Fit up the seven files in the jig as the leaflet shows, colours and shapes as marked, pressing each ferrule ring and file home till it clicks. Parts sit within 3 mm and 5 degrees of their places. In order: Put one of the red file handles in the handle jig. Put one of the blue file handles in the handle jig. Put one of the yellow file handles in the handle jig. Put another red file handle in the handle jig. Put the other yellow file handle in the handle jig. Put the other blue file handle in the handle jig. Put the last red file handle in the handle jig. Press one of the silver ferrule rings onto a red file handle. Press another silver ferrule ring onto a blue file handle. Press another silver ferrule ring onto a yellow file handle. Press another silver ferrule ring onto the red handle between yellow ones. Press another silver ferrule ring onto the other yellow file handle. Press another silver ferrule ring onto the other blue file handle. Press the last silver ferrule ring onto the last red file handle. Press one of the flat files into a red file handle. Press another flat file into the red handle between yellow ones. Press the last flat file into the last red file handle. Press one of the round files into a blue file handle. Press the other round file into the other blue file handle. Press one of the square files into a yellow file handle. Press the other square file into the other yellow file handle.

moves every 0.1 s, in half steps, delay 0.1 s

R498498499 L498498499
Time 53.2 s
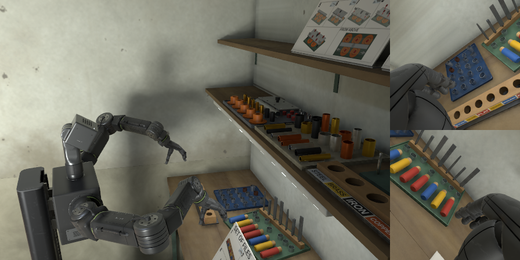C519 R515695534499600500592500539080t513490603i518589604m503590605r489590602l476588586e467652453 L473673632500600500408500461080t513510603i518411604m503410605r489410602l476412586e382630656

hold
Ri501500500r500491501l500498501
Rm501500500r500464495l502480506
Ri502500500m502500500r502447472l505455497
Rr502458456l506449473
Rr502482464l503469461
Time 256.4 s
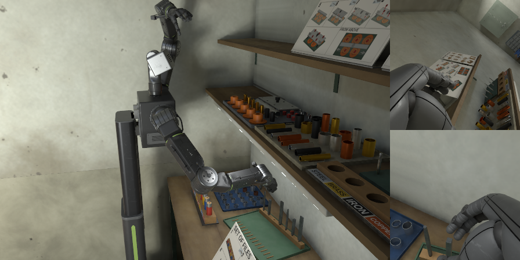C519 R586704613475582552594508533027t513519605i519559605m505559606r492534555l482532550e508659550 L487510627540580455465559573080t513510603i518411604m503410605r489410602l476412586e465539719

R591526434477490479500
R576534447479488483500
R556538462483490487500
R533530481488492493500
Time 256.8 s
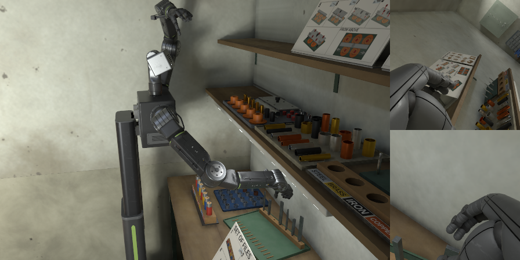C519 R602709601481589541593502538027t513519605i519559605m505559606r492534555l482532550e517656557 L487510626540580455465559573080t513510603i518411604m503410605r489410602l476412586e465539719

R514518493
hold
hold
hold
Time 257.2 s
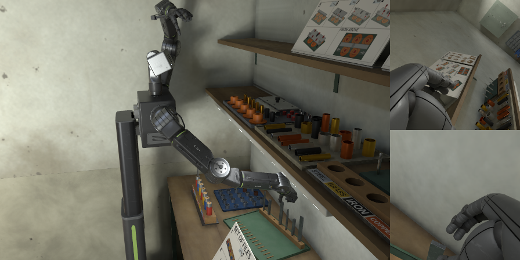C519 R605713599482591537592502540027t513519605i519559605m505559606r492534555l482532550e521654562 L487510627540580455465559573080t513510603i518411604m503410605r489410602l476412586e465539719

hold
hold
hold
R498496504
hold
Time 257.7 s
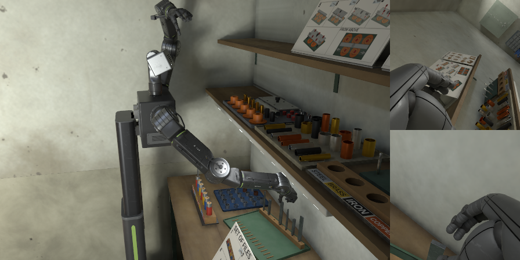C519 R605713599482591537592502540027t513519605i519559605m505559606r492534555l482532550e521655562 L487510627540580455465559573080t513510603i518411604m503410605r489410602l476412586e465539719

R496496504
hold
hold
hold
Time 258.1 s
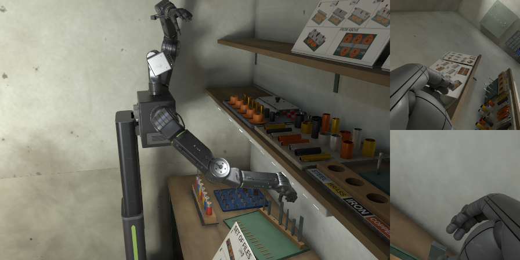C519 R605713600482591537592502540027t513519605i519559605m505559606r492534555l482532550e521655562 L487510627540580455465559573080t513510603i518411604m503410605r489410602l476412586e465539719

R494522508500500498500t500505500i500495500m500494500
R491544514
R489554517t500505500i500495500m500494500
R491544514t500504500i500495500m500494500
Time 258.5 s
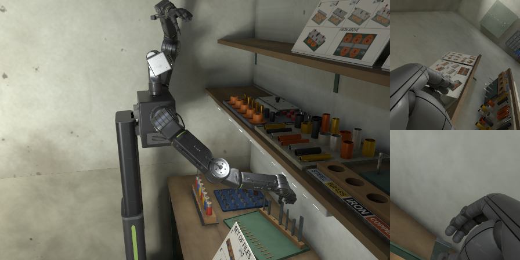C519 R605717601483591537592501540018t513523605i519555605m505554606r492534555l482532550e521656564 L487510626540580455465559573080t513510603i518411604m503410605r489410602l476412586e465539719

R494526510t500504500i500495500m500494500
R496512504t500504500i500495500m500494500
Rt500505500i500495500m500494500
Rt500505500i500494500m500494500
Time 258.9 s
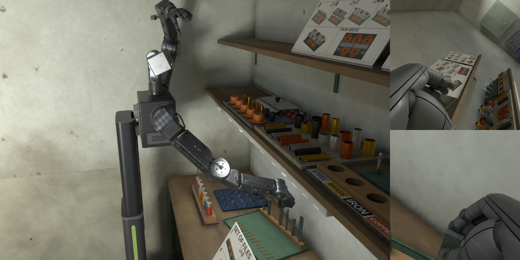C519 R604722602483591537592501540007t513528605i520549606m505547606r492534555l482532550e521657568 L487510627540580455465559573080t513510603i518411604m503410605r489410602l476412586e465539719

Rt500505500i500494500
Rt500503499i500498499m500497498
Rt501511496i499496497m499495496r500500499l500501499
Rt502517493i498494497m499492495r500500497l501500498
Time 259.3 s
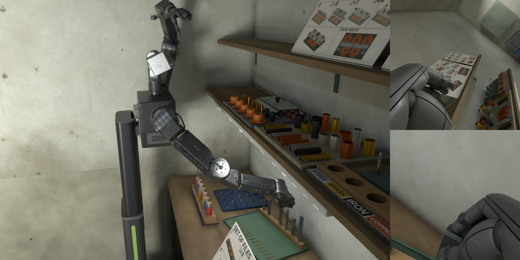C519 R604722602483591537592501540002t513529605i520545606m506544606r492534555l482532550e522657568 L487510627540580455465559573080t513510603i518411604m503410605r489410602l476412586e465539719

R498486502t502519492i498493497m499491495l501500498
R498462502i498492497r500500498l501500498
R486446509502500498500t501517493i499491496r500500498l501500498
R467444523506500498500r500500498
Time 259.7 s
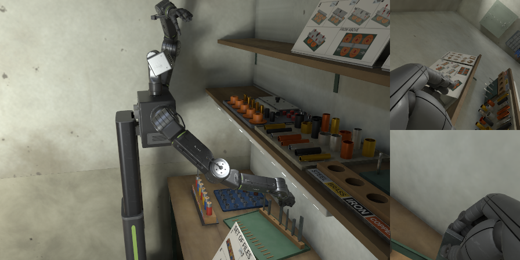C519 R604719602483591537592501540000t513532604i519546605m506544605r492534552l483533548e521657567 L487510627540580455465559573080t513510603i518411604m503410605r489410602l476412586e465539719

R442456541510500498500r500500498l500500498
R422468557514502497500
R407478570518502497500i498493497r500500498l500500498
R395484579522502497500e432528455
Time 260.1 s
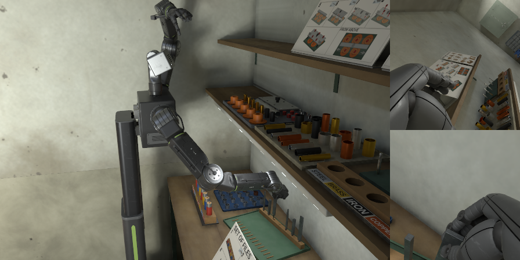C519 R596712609485590541592497539000t513531604i520545605m506544605r492534550l482533545e514659557 L487510626540580455465559573080t513510603i518411604m503410605r489410602l476412586e465539719

R388486585522500497500
R382486585522502497500t502517493r500501498l500501499
R381486583520502497500
R381482581518504497500
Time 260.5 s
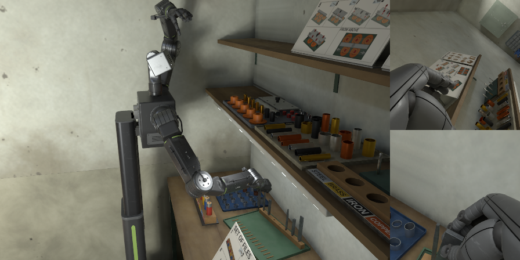C519 R578710623488585552592491537000t513531604i520545605m506544605r492534548l482533544e502664551 L487510627540580455465559573080t513510603i518411604m503410605r489410602l476412586e465539719

R381480579
R381476575508504500500
R383472569502506500500
R383468565500508502500
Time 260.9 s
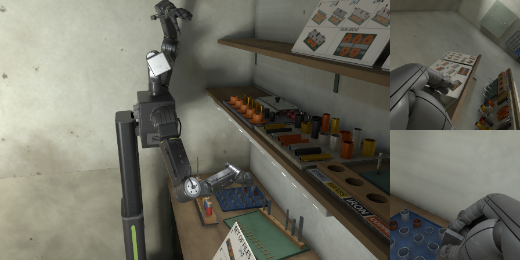C519 R558707636490581557593488534000t513531604i520545605m506544605r492534548l482534544e489670550 L487510627540580455465559573080t513510603i518411604m503410605r489410602l476412586e465539719

R383464561494508502500r499501499l500501499
R378462559490508504500
R378458557486510505500
R378456555484512505500
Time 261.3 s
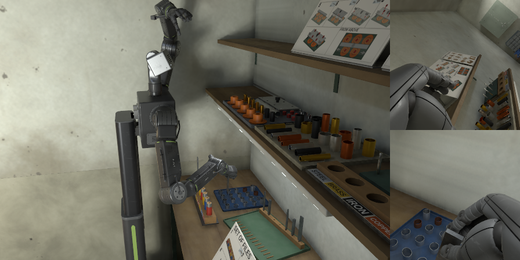C519 R539701646491583555595490530000t513532604i520545605m506544605r491535547l482535543e474677557 L487510627540580455465559573080t513510603i518411604m503410605r489410602l476412586e465539719

R380456553482512505500
R382458551482512507500
R388466547482512507500
R398476542484512505500
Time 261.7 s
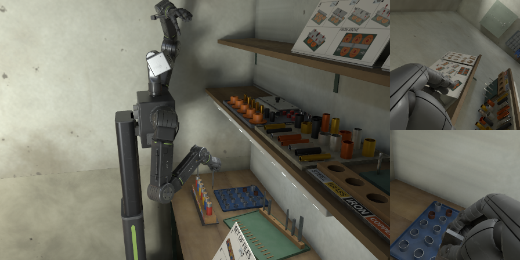C519 R519695655493588547597496524000t513532604i520545605m506544605r491535547l482535543e460682569 L487510627540580455465559573080t513510603i518411604m503410605r489410602l476412586e466539719

R423488531488508505500
R455494518
R480498507498502502500
hold
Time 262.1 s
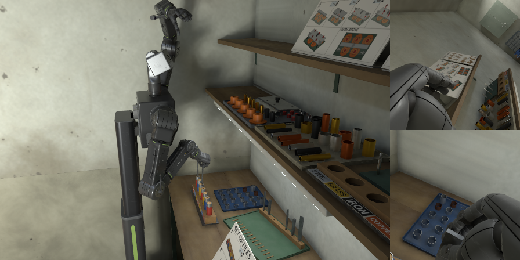C519 R508692659493591542598499519000t513532604i520545605m506544605r491535547l482535543e449682578 L487510627540580455465559573080t513510603i518411604m503410605r489410602l476412586e466539719

R498500500
hold
R498500500
R502502498
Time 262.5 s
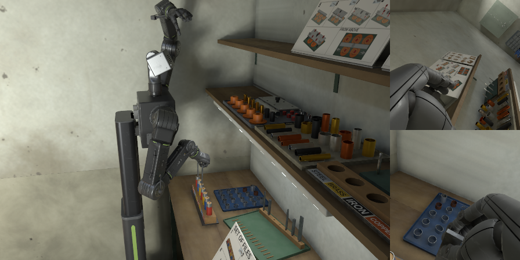C519 R507693660493591542598499518000t513532604i520545605m506544605r491535547l482535543e448682579 L487510627540580455465559573080t513510603i518411604m503410605r489410602l476412586e465539719

R506504498
R508506496
R508506496
R506506496
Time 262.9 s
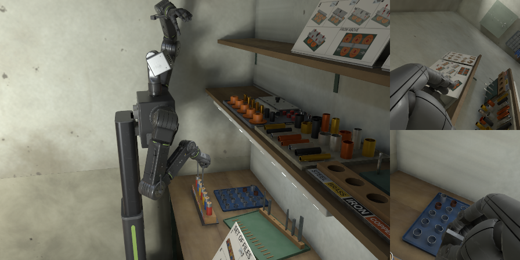C519 R508693659493591542598499519000t513532604i520545605m506544605r491535547l482535543e449682578 L487510627540580455465559573080t513510603i518411604m503410605r489410602l476412586e465539719

R504506498
R500506498
R498506500
R498510498
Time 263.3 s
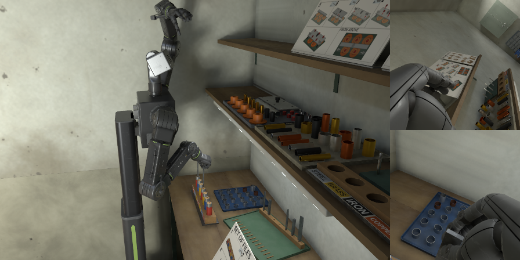C519 R509695659493591542598499519000t513532604i520545605m506544605r491535547l482535543e449682578 L487510627540580455465559573080t513510603i518411604m503410605r489410602l476412586e465539719

R498510500
R498508498
R498504500
hold
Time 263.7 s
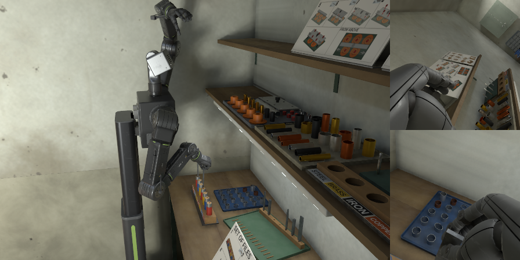C519 R509696659493591542598499519000t513532604i520545605m506544605r491535547l482535543e449682577 L487510627540580455465559573080t513510603i518411604m503410605r489410602l476412586e465539719

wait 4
R500498498
R500498496
Rt503518493r500501500
hold
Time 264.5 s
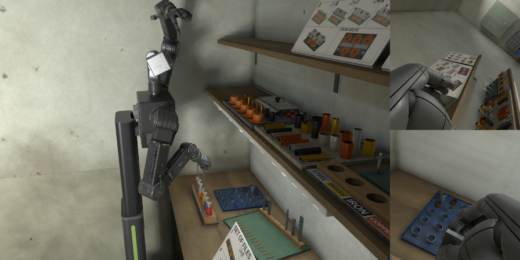C519 R509696659493591542598499519000t513532604i520545605m506544605r491535547l482535543e449682577 L487510627540580455465559573080t513510603i518411604m503410605r489410602l476412586e465539719

hold
R496508500498496498500t503522490i497490496m498489494
R494516502496494496500t505532481i496484492m498483489r500500501l500500501
R492522504496492494500t506536477i495481490m498481487
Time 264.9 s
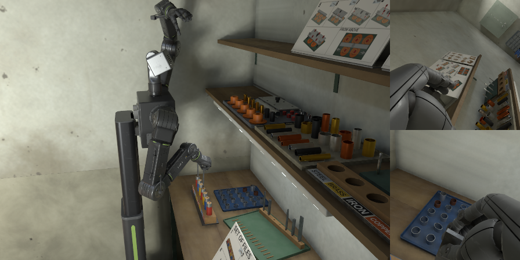C519 R509697659493591542598499519000t514532604i520545605m505544605r491536547l482535543e449682576 L487510627540580455465559573080t513510603i518411604m503410605r489410602l476412586e465539719

R492524504496492494500
R492522502498492494500r500500499l500500499
R494518502m498481488
R496516500t504535478
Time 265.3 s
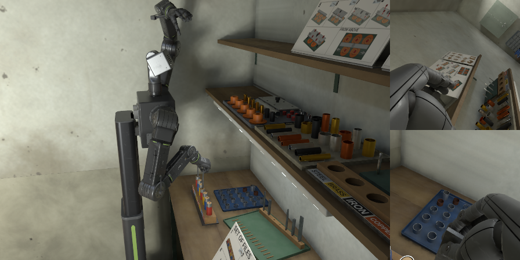C519 R508701659494592539597497523000t514533604i520545605m505543605r491536548l481535543e449681575 L487510627540580455465559573080t513510603i518411604m503410605r489410602l476412586e465539719

R496516502
R498516500
R496520502
R498524502
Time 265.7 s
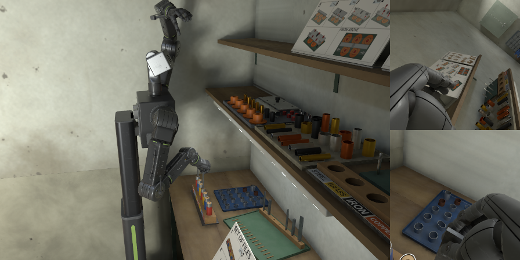C519 R508702660494592539597495525000t515533604i520545605m505543605r491536547l481535542e449681574 L487510627540580455465559573080t513510603i518411604m503410605r489410602l476412586e466539719

R498526502
R498528500
R498530500
hold
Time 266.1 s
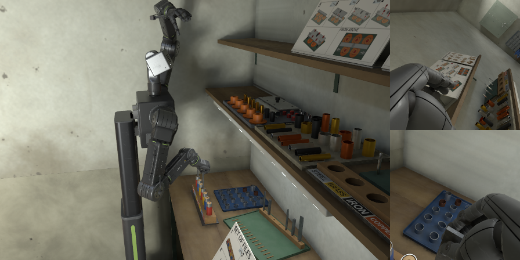C519 R508703660495591540597494525000t515533604i520545605m505543605r491536547l481535542e449681574 L486510627540580455465559573080t513510603i518411604m503410605r489410602l476412586e466539719

hold
hold
R500514500496494502500t502533480i495482491m498482489
R500500500496488502500t501530483i496484492m498484490
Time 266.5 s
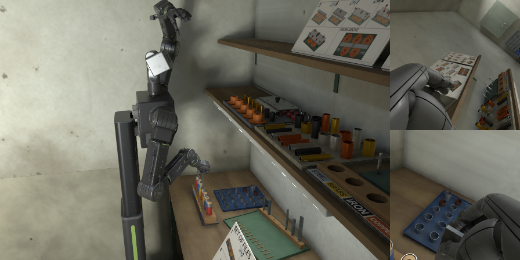C519 R508703660495591541597494525000t516533604i521545605m505543605r491536547l481535542e449681574 L486510627540580455465559573080t513510603i518411604m503410605r489410602l476412586e466539719

R500498500496488502500t501528485i496485493m498485491
Rt501526487i497486494m498486492
Rt501525488m498487492
Rt501524488i500487494
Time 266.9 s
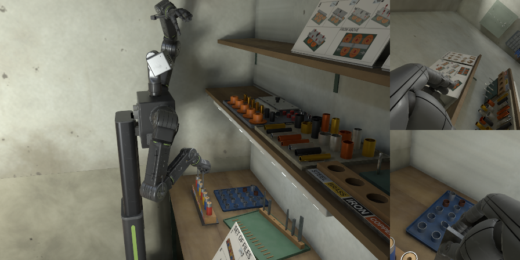C519 R508703660492592539595496530000t516533604i516545605m506543605r491536547l481535542e451682572 L487510627540580455465559573080t513510603i518411604m503410605r489410602l476412586e465539719

Rt500524489m498488493
Rt500523489i502488495
Rt499512496i500494498m499494497 L498500500
R500500500t499500500i497500500m499500500
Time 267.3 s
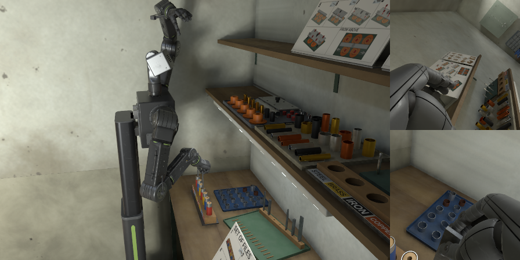C519 R508703660492592538595496530000t516532604i520545605m506543605r491536547l481535542e451681572 L487510627540580455465559573080t513510603i518411604m503410605r489410602l476412586e465539719

Rt499500500i496501500m500501500
R498498498t499499500i498501500m500502500
R498494498502500500500t500499499i499502499m500502499
R500486494508502502500t500498500i499502500m500503500
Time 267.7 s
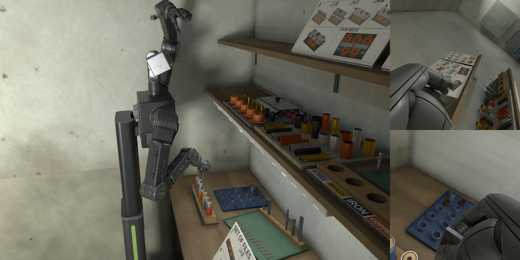C519 R508703660492592538595496530003t516530605i516547606m506545605r491536547l481535542e452681572 L487510627540580455465559573080t513510603i518411604m503410605r489410602l476412586e465539719

R500480492514504503500t498491500i500508500m500511500r500500502l501499502
R502478490518508505500t498489500i501511500m500514500r500499503l501499504
R500480490522510505500t498492500i502509500m500511500r500498506
R501484488524510505500t498496500r500500504l500499505
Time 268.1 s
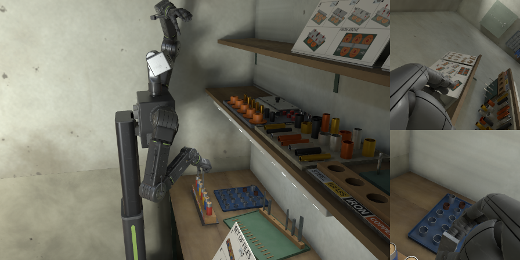C519 R508700659491589546596496527022t514521604i517556605m506557605r491535549l482534545e451681571 L487510627540580455465559573080t513510603i518411604m503410605r489410602l476412586e465539719

R501488484528512507500i502502500r500500502
R503492482530512507500i502501500r500500502l501499502
R503494478532514509500l501500501
R503492476534514509500r500500502
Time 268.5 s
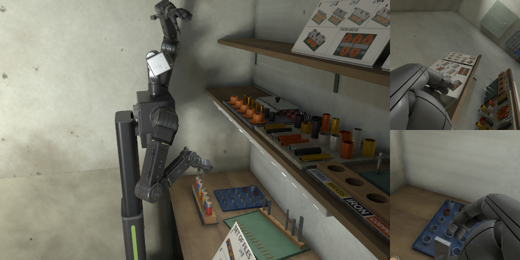C519 R508697657491580560598495520028t513519604i519559605m506560605r492534553l482532549e447679566 L487510627540580455465559573080t513510603i518411604m503410605r489410602l476412586e465539719

R501488476538516508500l500500501
R497482476540516510500r500500501
R493484482540514510500
R492490492536512508500
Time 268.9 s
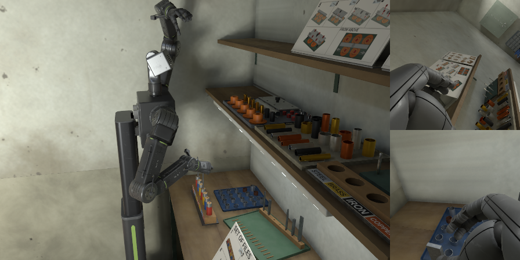C519 R509695653493565576599498511028t513519604i520560605m506560605r492534555l482532550e442675560 L487510627540580455465559573080t513510603i518411604m503410605r489410602l476412586e465539719

R492498498528510507500
hold
hold
hold
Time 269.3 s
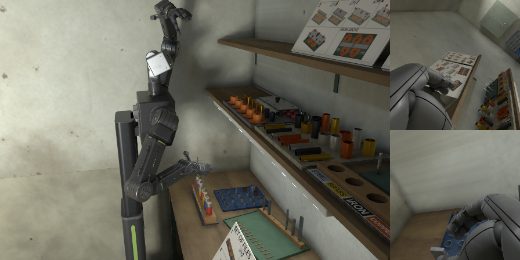C519 R508694653495552585600500506028t513519604i520560605m506560605r492534555l482532550e438672557 L487510627540580455465559573080t513510603i518411604m503410605r489410602l476412586e465539719

hold
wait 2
R499520516t500505500i500495500m500495500
R499536530500498500500
R498544536t500505500i500495500m500495500
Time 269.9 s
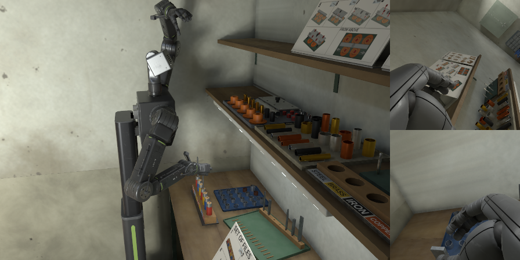C519 R508695654495552585600500505023t513521604i520557605m506557605r492534555l482532550e438672558 L487510627540580455465559573080t513510603i518411604m503410605r489410602l476412586e465539719

R497536530t500504500i500495500m500495500
R499522518t500504500i500495500m500495500
R498512510t500504500i500495500m500495500
Rt500504500i500495500m500495500
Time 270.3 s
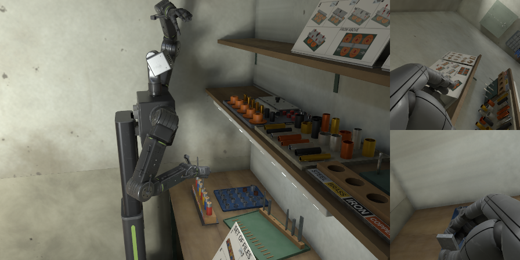C519 R508701659495552585600500506013t513526604i520552605m506552605r492534555l482532550e439674563 L487510627540580455465559573080t513510603i518411604m503410605r489410602l476412586e465539719

Rt500504500i500495500m500495500
Rt500504500i500494500m500495500
Rt500505500i500494500m500495500
Rt500503499i500498499m499499499
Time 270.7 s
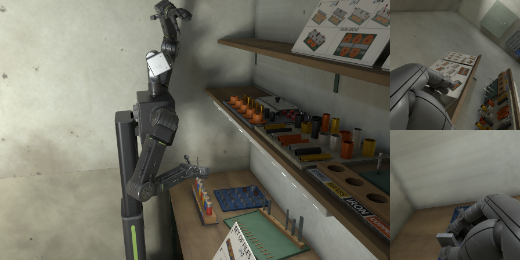C519 R508701659495552585600500506003t513530605i520545606m506546606r492534555l482532550e439675563 L487510627540580455465559573080t513510603i518411604m503410605r489410602l476412586e465539719

Rt501510496i499496497m499496497r500500499l500501499
R500500500500498500500t502518492i498493496m499493495r500500498l501500498
R500498500500492500500t503523489i497490495m499490494l501500498
R502498500500488500500i497489495r500500498l501500498
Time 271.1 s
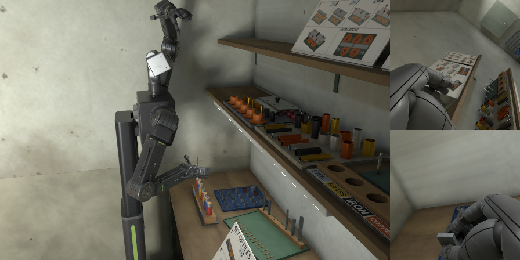C519 R508701659494552585600500506001t513531604i520545605m505545605r492534554l482533549e439675563 L487510627540580455465559573080t513510603i518411604m503410605r489410602l476412586e465539719

R502498500500484500500r500500498l501500498
R502500498502486500500r500500498
Rm500489494r500500498l500500498
hold
